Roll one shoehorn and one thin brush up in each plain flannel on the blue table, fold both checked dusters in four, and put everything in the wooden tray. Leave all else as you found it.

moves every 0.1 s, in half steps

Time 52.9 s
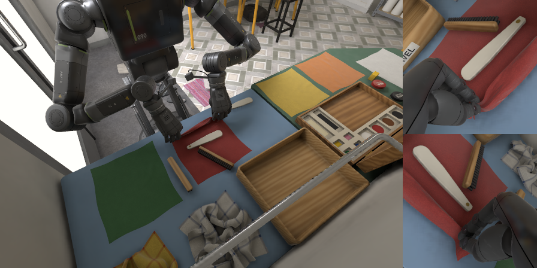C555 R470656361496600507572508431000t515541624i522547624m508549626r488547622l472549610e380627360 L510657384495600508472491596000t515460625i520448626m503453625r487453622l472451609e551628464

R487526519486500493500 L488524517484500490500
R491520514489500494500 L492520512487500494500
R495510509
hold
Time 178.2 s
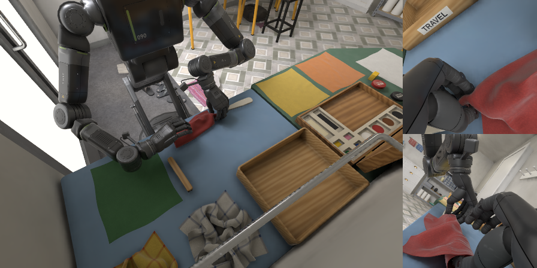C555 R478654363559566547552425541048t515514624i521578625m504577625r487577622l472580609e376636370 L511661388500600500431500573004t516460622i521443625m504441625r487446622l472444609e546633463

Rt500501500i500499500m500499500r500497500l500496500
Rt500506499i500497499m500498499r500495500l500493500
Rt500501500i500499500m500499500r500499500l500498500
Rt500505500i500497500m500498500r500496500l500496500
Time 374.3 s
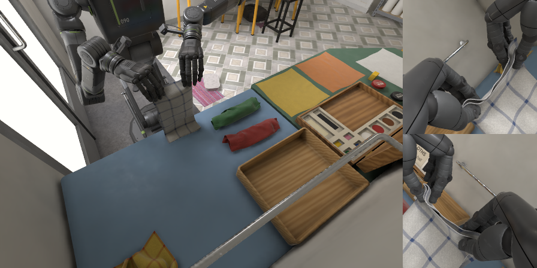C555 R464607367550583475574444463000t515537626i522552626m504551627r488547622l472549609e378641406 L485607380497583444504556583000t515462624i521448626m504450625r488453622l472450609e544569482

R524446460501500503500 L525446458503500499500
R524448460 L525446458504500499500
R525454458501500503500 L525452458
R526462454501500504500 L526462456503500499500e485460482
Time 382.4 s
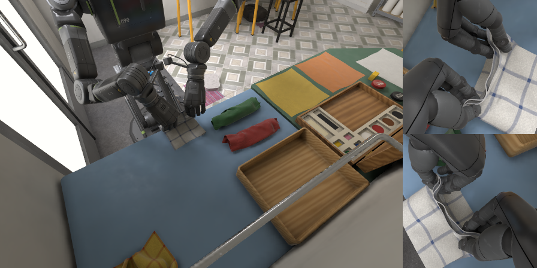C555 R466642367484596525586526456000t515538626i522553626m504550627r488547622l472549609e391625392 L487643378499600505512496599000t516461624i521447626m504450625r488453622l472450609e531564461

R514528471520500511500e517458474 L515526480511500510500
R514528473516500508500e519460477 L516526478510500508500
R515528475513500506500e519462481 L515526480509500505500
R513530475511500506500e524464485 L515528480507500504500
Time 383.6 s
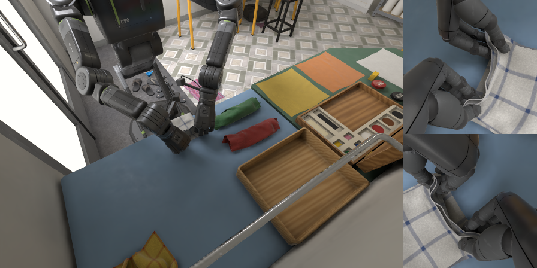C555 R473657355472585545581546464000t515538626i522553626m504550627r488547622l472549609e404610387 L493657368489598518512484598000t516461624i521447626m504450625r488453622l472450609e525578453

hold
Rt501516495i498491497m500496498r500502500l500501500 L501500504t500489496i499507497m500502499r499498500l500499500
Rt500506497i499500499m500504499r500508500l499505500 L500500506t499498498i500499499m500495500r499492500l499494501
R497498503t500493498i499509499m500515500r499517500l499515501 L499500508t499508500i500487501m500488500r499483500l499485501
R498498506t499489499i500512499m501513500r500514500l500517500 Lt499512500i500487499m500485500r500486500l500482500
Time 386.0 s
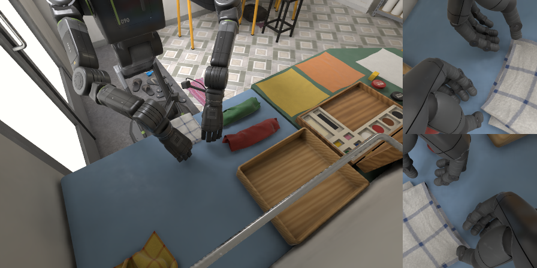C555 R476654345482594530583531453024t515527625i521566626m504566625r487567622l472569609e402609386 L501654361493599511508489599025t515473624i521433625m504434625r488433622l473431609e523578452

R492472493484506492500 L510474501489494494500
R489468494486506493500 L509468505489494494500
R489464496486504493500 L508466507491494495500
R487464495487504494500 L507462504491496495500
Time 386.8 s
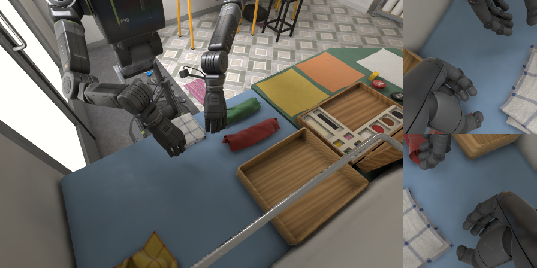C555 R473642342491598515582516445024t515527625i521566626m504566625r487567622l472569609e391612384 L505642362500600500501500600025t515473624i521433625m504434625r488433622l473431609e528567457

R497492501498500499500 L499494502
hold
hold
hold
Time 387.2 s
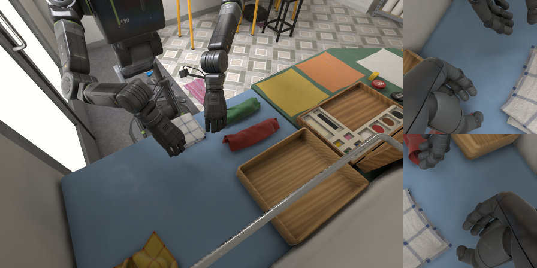C555 R473642342491599515582516445024t515527625i521566626m504566625r487567622l472569609e391612384 L505642362500600500501500600025t515473624i521433625m504434625r488433622l473431609e527566456

R495498513495504496500t500495500i500505500m500505500r500505500l500505500 L506492506498500499500
R491496526489506490500t500489500i500511500m500511500r500510500l500511500 L513488511
R486494540482510483500t500484500i500516500m500516500r500512500l500515500 L518484515496498501500
R486492548479512482500t500483500i500516500m500516500r500513500l501513500 L519480517494496500500
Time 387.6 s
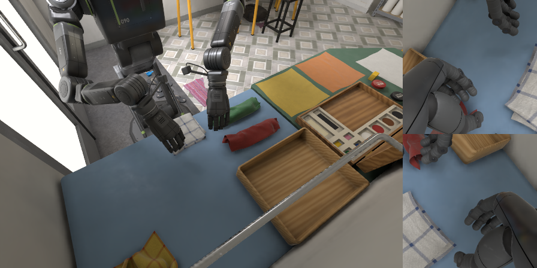C555 R471641347500600506579503439049t515515625i521579626m504579625r487578622l472582610e385618385 L508640364500600498500502600025t515473624i521433625m504434625r488433622l473431609e529565459

R486494554477512481500r500512500e444542523 L523480520494496500500
R487496557477510480500r500508500 L524482521494496500500
R487498557477510480500l500503500 L525484519494494500500
R489500557477512480500 L525482519494494500500
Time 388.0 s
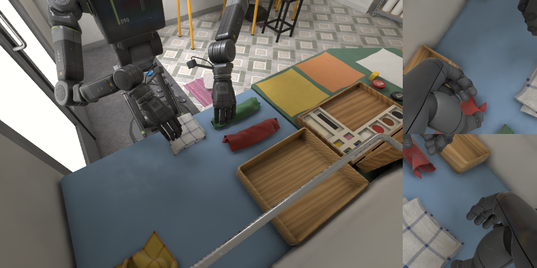C555 R469641358515598488573481434065t515506625i521586626m504587625r487587622l473588609e373627391 L513636367500600493496507600025t515473624i521433625m504434625r488433622l473431609e533563465

R489500557477512480500 L523482520494496500500
R489502562477510481500 L523482520494496500500
R491508569476510479500 L524482521494494500500
R495514576476512479500 L524484521492494499500e516492529
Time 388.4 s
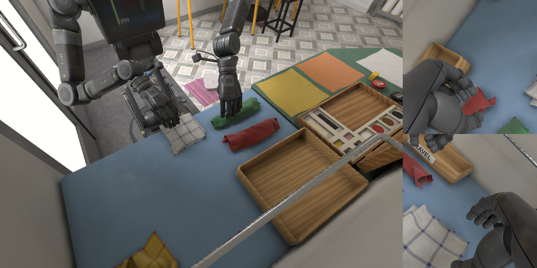C555 R467641369526593473564462434066t515506625i521586626m504587625r487587622l473589609e366637401 L517634371501599489493511599025t515473624i521433625m504434625r488433622l473431609e537561471

R496522581477512480500 L524484521492494499500
R496526579476510479500 L526484524492492499500
R498532569475510481500e477542581 L527482526490492499500
R500536557477510481500e478532575 L528482529488492498500
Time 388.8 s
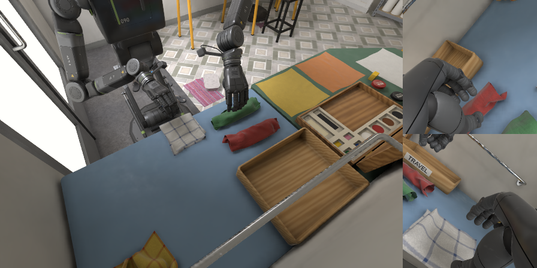C555 R467648385538580453550440438066t515506625i521586626m504587625r487587622l473589609e361648419 L524630376502598482487519597025t515473624i521433625m504434625r488433622l473431609e541561479

R499542534479508482500e480524563 L528484531488490498500
R499546516480508485500e482516553 L524486527488490498500
R496552505481506487500e486512542 L518488521490492499500
R497552501484504490500e489508532 L514488515492496499500
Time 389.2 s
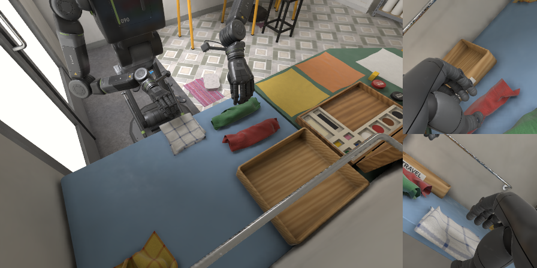C555 R467657388543569441541427445066t515506625i521586626m504587625r487587622l473589609e357651430 L529627381505596474482526595025t515473624i521433625m504434625r488433622l473431609e545563487

R496548499488502492500e493506521 L505494510496498499500
R496534499491502495500e498502512 L502496505
R498518499
hold
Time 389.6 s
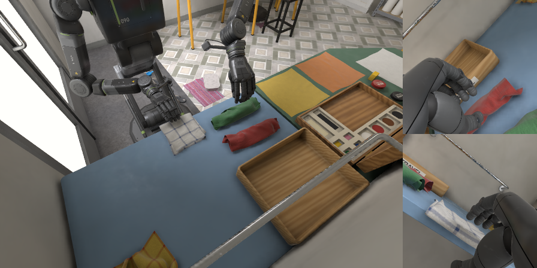C555 R467664388544564438538423448066t515506625i521586626m504587625r487587622l473589609e357652433 L530627382505596473481528594025t515473624i521433625m504434625r488433622l473431609e546564490

hold
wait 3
R496498499 L496498499
R497498497
hold
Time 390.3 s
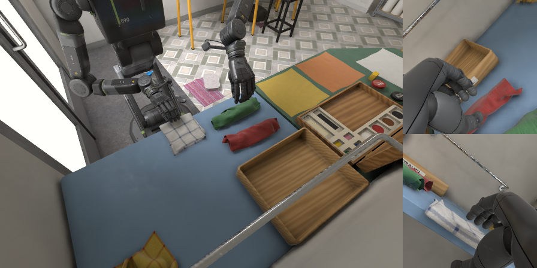C555 R467663388544565438538424448066t515506625i521586626m504587625r487587622l473589609e357652433 L529627382505596473481527594025t515473624i521433625m504434625r488433622l473431609e545564489

hold
hold
R503498492
R508500484
R512500477
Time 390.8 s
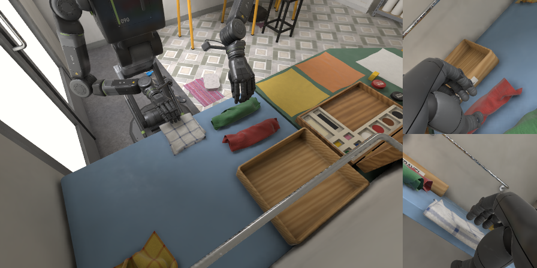C555 R468664386544564438538424448066t515506625i521586626m504587625r487587622l473589609e358652432 L529627382505596473481527594025t515473624i521433625m504434625r488433622l473431609e545564489

R515498475501500498500
R514498477
R512498479
R508498484
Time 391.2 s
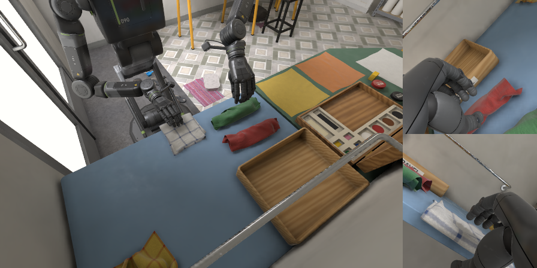C555 R471664381544564438537424447066t515506625i521586626m504587625r487587622l473589609e361652430 L529627382505596473481527594025t515473624i521433625m504434625r488433622l473431609e545564489

R505498487
R502496494
R501492498
R500486500
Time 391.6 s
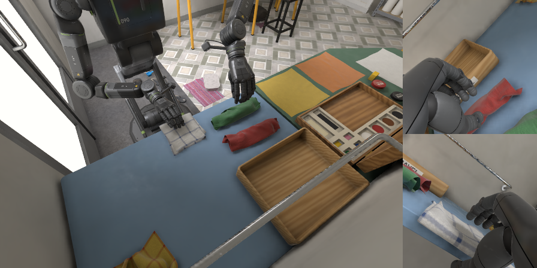C555 R472663379545564438537423448066t515506625i521586626m504587625r487587622l473589609e362652429 L529627381505596473481527594025t515473624i521433625m504434625r488433622l473431609e545564489

R497480501
R497478501t500501500
R498484499
R498490499
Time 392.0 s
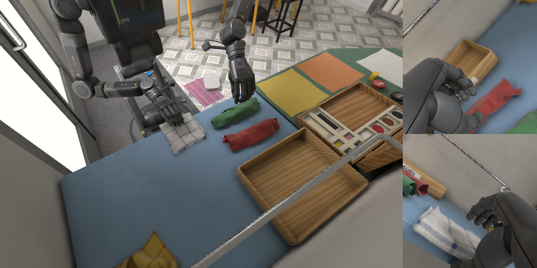C555 R472660379545565438537424447066t515505625i521586626m504587625r487587622l473589609e362652428 L529627382505596473481527594025t515473624i521433625m504434625r488433622l473431609e545564489

Rt500502500
hold
Rt500503500
hold
R497500501t501500500i500496500m500495500r500495500l500496500
R496500505t500499500
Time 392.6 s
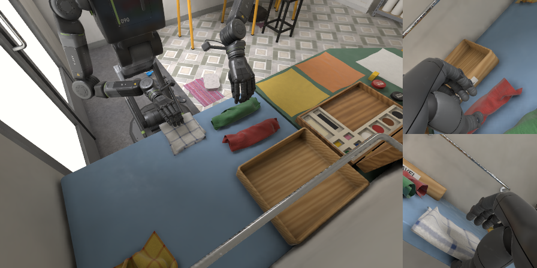C555 R472659379545564438537424447065t515506624i521586626m504586625r487587622l473588609e362652428 L529627382505596473481527594025t515473624i521433625m504434625r488433622l473431609e545564489

R494502506i500496500m500495500r500495500l499496500
R493502508i500495500m500495500r500495500l499496500
R494502506i500495500m500495500r500495500l500495500
Ri500499500m501500500l500495500
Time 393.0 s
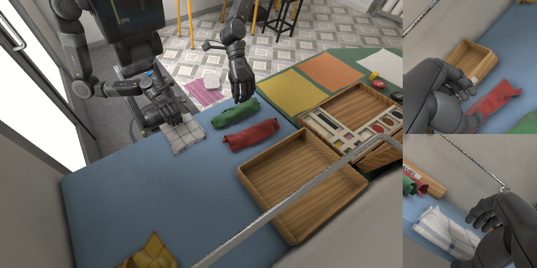C555 R471660381545564438537423448059t515505625i521580626m504579625r487580622l473582609e361652429 L529627382505596473481527594025t515473624i521433625m504434625r488433622l473431609e545564489

R497500501t500506500i500499500m500499500r500495500l500495500
Rt500502500i500498500m500499500r500499500l500499500
Rt500507500l500501500
Rt500505500r500502500
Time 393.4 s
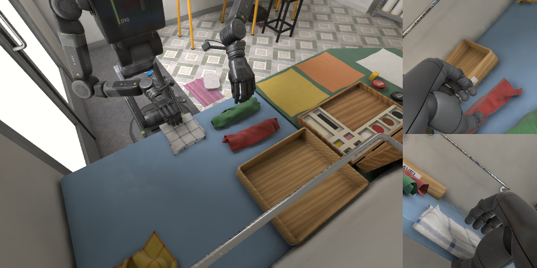C555 R471660381545564438537423448053t515510625i521577626m504578625r487577622l473579609e361652430 L529627382505596473481527594025t515473624i521433625m504434625r488433622l473431609e545564489

Rt500509500i500496500m500496500r500497500l500497500
R497498503t500512500i500494500m500495500r500495500l500496500e498498493
R496498505t500512500i500494500m500495500l500496500
R494498504t500505500i500494500m500495500r500495500l500496500
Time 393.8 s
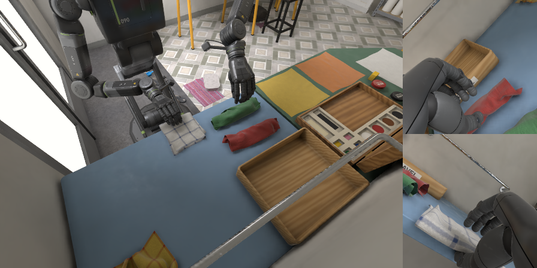C555 R471660381545564438537424447036t515521625i521571626m504573625r487573622l473576609e361652429 L529627382505596473481527594025t515473624i521433625m504434625r488433622l473431609e545564489

R494498504i500497500m500499500r500493500l500493500
Rt500507498i500495499m500497499r500493500l500492500
Rt500509498i500495499m500497499r500494500l500493500
Rt500509498i500495499
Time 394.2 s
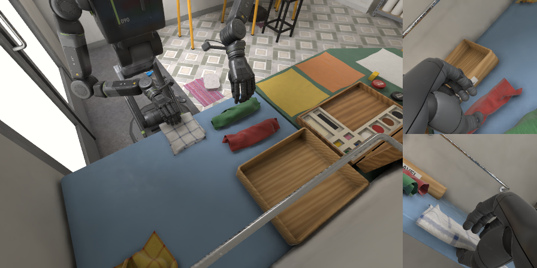C555 R470660382544564438537424447026t515527623i521566625m504569624r487565622l473567609e360652429 L529627382505596473481527594025t515473624i521433625m504434625r488433622l473431609e545564489

Rt500504499i500498499m500498500
Rt500496501i500501501m500501501l500499500
R498498499i500498501m500497501r500498500l500498500
R497498501i500498501m500496501
R497500503i500496500m500495500
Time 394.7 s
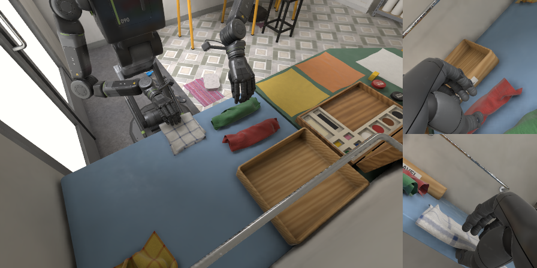C555 R470660382545564438537423447026t515524624i521563626m504566625r487563622l473565609e360652429 L529627382505596473481527594025t515473624i521433625m504434625r488433622l473431609e545564489

R496500505t500502500i500499500m500499500r500498500l500498500
Rt500507499i500497499m500499499r500496500l500496500
Rt500504500i500499500m500497500r500500499l499500500
Rt500505500r500501500l500501500
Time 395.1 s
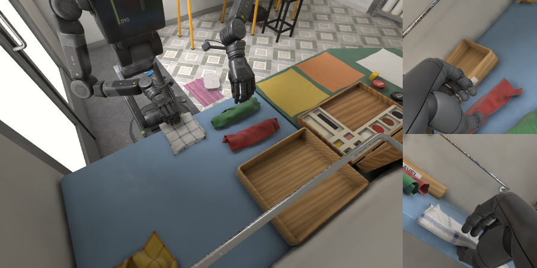C555 R470661383545564438537423447019t515528624i521561625m504563625r488560621l473563609e360652430 L529627382505596473481527594025t515473624i521433625m504434625r488433622l473431609e545564489

Rt500504500r500502500
Rt500501500i500499500r500499500l500498500
Rt500506499i500496499m500498499r500494500l500494500
Rt500507498i500495499m500498499r500493500l500494500
Rr500495500l500495500
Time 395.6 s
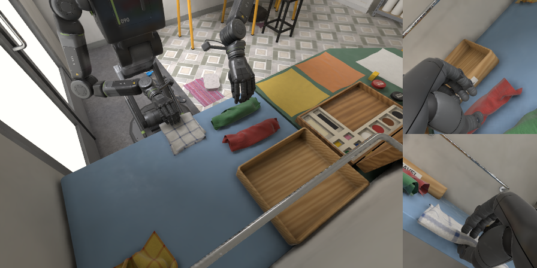C555 R470661383545564438537424447012t515532624i521558625m504560625r487557622l473559609e360652430 L529627382505596473481527594025t515473624i521433625m504434625r488433622l473431609e545564489

R497498501t501505499m500499500
Rm500499500r500499500
Ri500499500
Rt500503499m500499500r500499500l500499500
Rt500504499i500498500m500499500r500499500
Rm500498500r500499500l500499500
R498500499r500499500l500499500
Rr500499500l500499500
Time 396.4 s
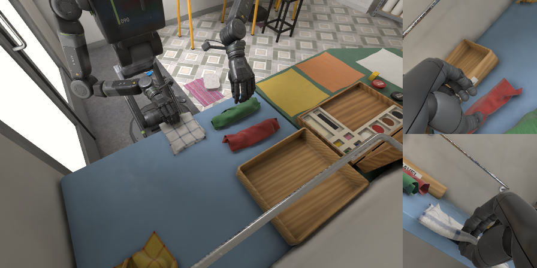C555 R470661383545564438537424447005t515536623i521554625m504557625r487553622l473555609e359652430 L529627382505596473481527594025t515473624i521433625m504434625r488433622l473431609e545564489

Rt500504499i500499500m500499500r500498500l500498500
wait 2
Rt500504499i500499499m500499500
hold
R499494497
R499488496i500499500
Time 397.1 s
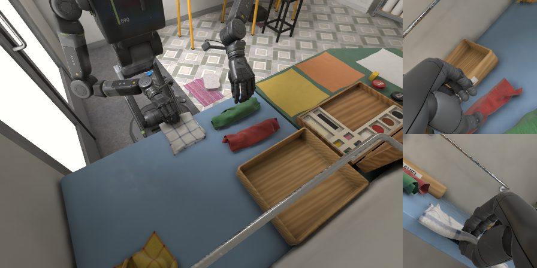C555 R470660383544565438537424447004t515536623i521553624m504555625r487552622l473554609e359652430 L529627382505596473481527594025t515473624i521433625m504434625r488433622l473431609e545564489

R499486496
R501488496t500504499
R501486498t501505499i500497500m500499500r500499500
R501486498t501506498i500497499l500499500
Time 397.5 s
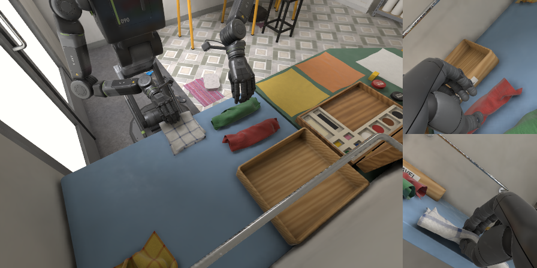C555 R470658382545564438537424448001t515538623i521554625m504555625r487551622l473554609e360652429 L529627382505596473481527594025t515473624i521433625m504434625r488433622l473431609e545564489

R498490499t501507498i499496498m500498499
Rt501508498i499495498m500497499r500499500
Rt501509497i499494498l500499500
Rt501510497
Ri500493498r500499500
Rl500499500
Ri500492498m500497499
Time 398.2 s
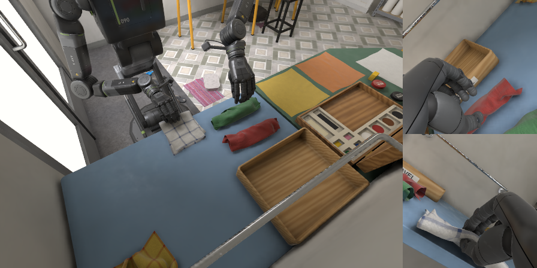C555 R470657382545564438537423448000t515539623i521554625m504554625r487550622l473551609e360651429 L529627382505596473481527594025t515473624i521433625m504434625r488433622l473431609e545564489

Rt501511496i499492497r500499500
Rl500499500
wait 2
R501486496502500501500
R506472489503500503500
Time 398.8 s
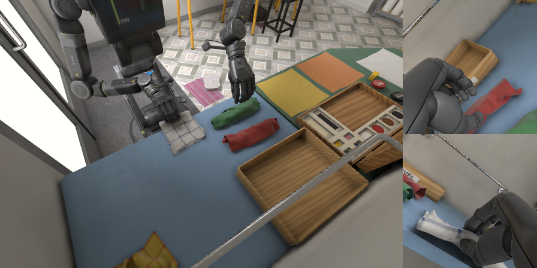C555 R470656381544565438538424447000t515539623i521554625m504554625r487549622l473551609e360651428 L529627382505596473481527594025t515473624i521433625m504434625r488433622l473431609e545564489

R511456480505500504500
R513450475505500504500
R515446474507500504500e528488461
R514444471507500504500
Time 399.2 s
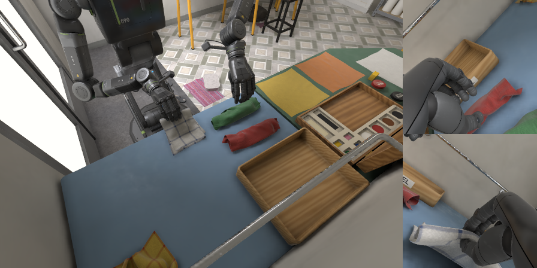C555 R473647377542569441540427444000t515539623i521554625m504554625r487549622l473551609e365650423 L529627382505596473481527594025t515473624i521433625m504434625r488433622l473431609e545564489

R514446471507500504500
R513446468507502504500
R512446466509502505500
R510448465509502505500
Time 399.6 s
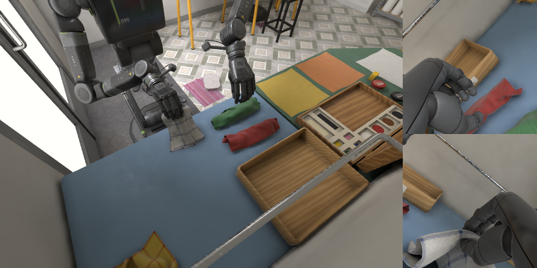C555 R477635369539574445542433439000t515539623i521554625m504554625r487549622l473551609e373646415 L529627381505596473481527594025t515473624i521433625m504434625r488433622l473431609e545564489

R508452465507502504500e531474458
R505454466507502504500
R496456463507502504500 L497496501
R488460460507502504500
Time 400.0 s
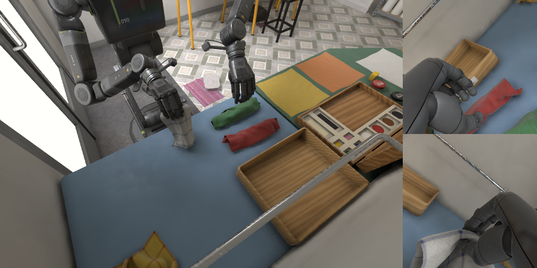C555 R478627362535578449544438435000t515539623i521554625m504554625r487549622l473551609e379641407 L529627381505596473481527594025t515473624i521433625m504434625r488433622l473431609e545564489

R482466460505502504500
R479470461505502504500
R479476468
R482482477502500501500
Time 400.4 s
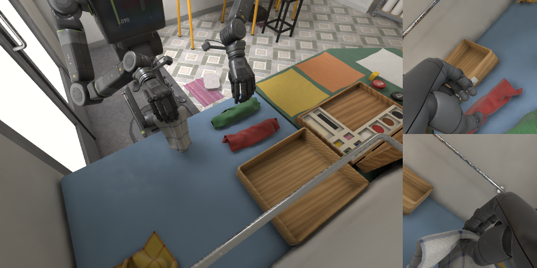C555 R474622354533581451545441433000t515539623i521554625m504554625r487549622l473551609e379637401 L529627381505596473481527594025t515473624i521433625m504434625r488433622l473431609e545564489

R489490488
hold
hold
hold
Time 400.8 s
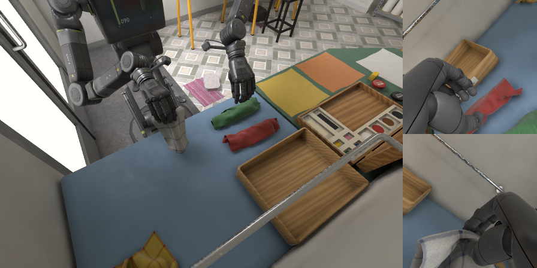C555 R473621353533581451545441433000t515539623i521554625m504554625r487549622l473551609e378636400 L529627382505596473481527594025t515473624i521433625m504434625r488433622l473431609e545564490

hold
hold
hold
hold
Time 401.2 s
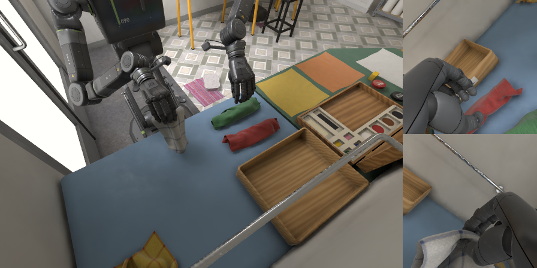C555 R473621353533581451545441433000t515539623i521554625m504554625r487549622l473551609e378636400 L529627381505596473481527594025t515473624i521433625m504434625r488433622l473431609e545564490

hold
hold
hold
hold
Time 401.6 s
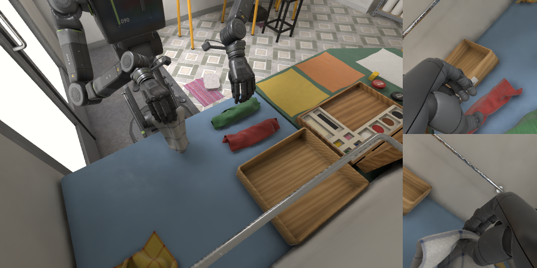C555 R473621353533581451545441433000t515539623i521554625m504554625r487549622l473551609e378636400 L529627381505596473481527594025t515473624i521433625m504434625r488433622l473431609e546564490

hold
hold
hold
hold
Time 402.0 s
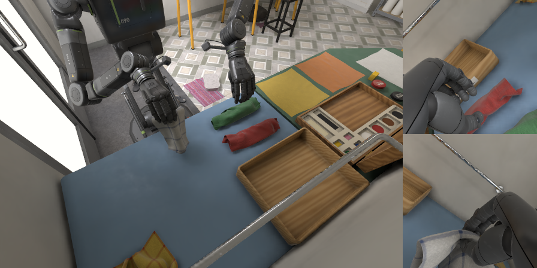C555 R473621353533581451545441433000t515539623i521554625m504554625r487549622l473551609e378636400 L529627381505596473481527594025t515473624i521433625m504434625r488433622l473431609e545564489

hold
hold
hold
hold
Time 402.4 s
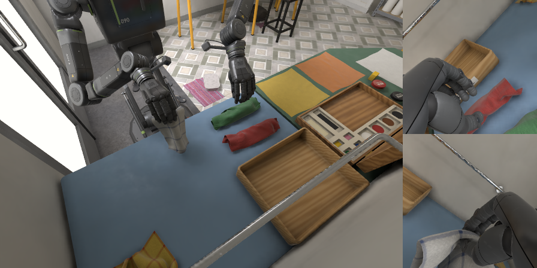C555 R473621353533581451545441433000t515539623i521554625m504554625r487549622l473551609e378636400 L529627381505596473481527594025t515473624i521433625m504434625r488433622l473431609e545564489

hold
hold
hold
hold
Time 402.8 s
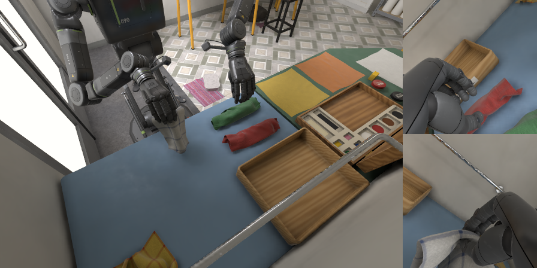C555 R473621353533581451545441433000t515539623i521554625m504554625r487549622l473551609e378636400 L529627381505596473481527594025t515473624i521433625m504434625r488433622l473431609e545564489

hold
hold
hold
Re518516523
Re536534548
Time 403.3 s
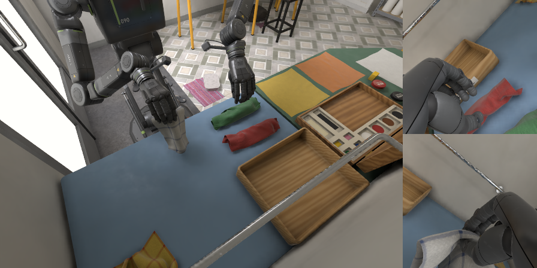C555 R473621353533581451545441433000t515539623i521554625m504554625r487549622l473551609e379637402 L529627381505596473481527594025t515473624i521433625m504434625r488433622l473431609e545564489

Re548540565
Re551536568
Re553528569
Re554522569
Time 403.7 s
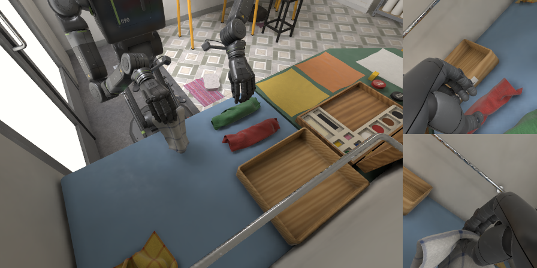C555 R473621353533581451545441433000t515539623i521554625m504554625r487549622l473551609e389645416 L529627382505596473481527594025t515473624i521433625m504434625r488433622l473431609e546564490

R497498501500502500500e549514559
Re531508534
R498498499
R496498499
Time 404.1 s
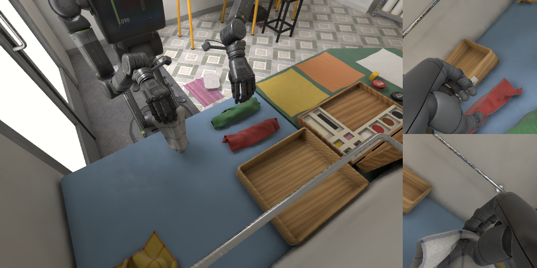C555 R474621353532581451544441432000t515539623i521554625m504554625r487549622l473551609e395647424 L530627382505596473481527594025t515473624i521433625m504434625r488433622l473431609e545564489

hold
hold
hold
R481498487e475498481
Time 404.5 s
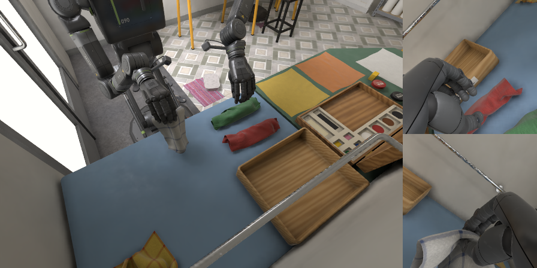C555 R473621353532581451544441432000t515539623i521554625m504554625r487549622l473551609e395647424 L529627382505596473481527594025t515473624i521433625m504434625r488433622l473431609e545564489

R464500471498500499500e447494458
R445500456e421488441
R436500446499498497500e417486446
R431498442497498497500e424488461
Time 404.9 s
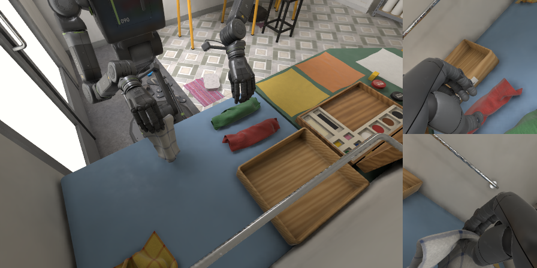C555 R462621343534580450544440433000t515539623i521554625m504554625r487549622l473551609e381645414 L529627381505596473481527594025t515473624i521433625m504434625r488433622l473431609e545564489

R431500442
R432500445496500499500
R433500443
R433500443497498497500
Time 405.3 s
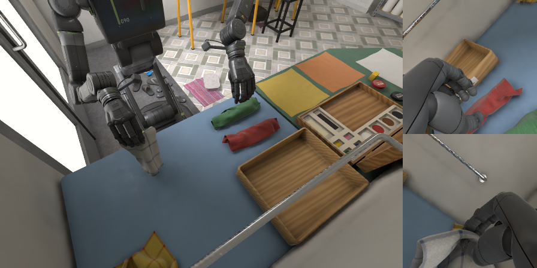C555 R451622332534579449544438435000t515539623i521554625m504554625r487549622l473551609e368643409 L529627381505596473481527594025t515473624i521433625m504434625r488433622l473431609e545564489

R431500442497498497500
R435500448
R443500455496500499500
R457500466
